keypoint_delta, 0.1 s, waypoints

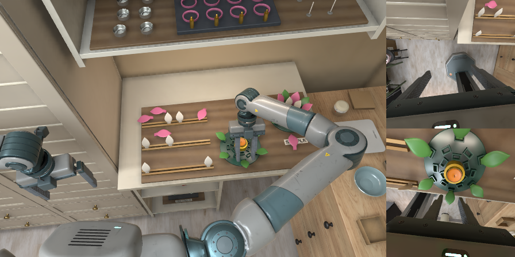R 166 1043 471, 4 90 -43, 100 0 7, 49. L -396 798 268, 0 100 0, 97 0 26, 128. Base. Camera 1120, -4 86 50, 100 4 0

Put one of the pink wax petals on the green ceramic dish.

R517443516500501499500500499 L500500499500500501500500501 B499500500
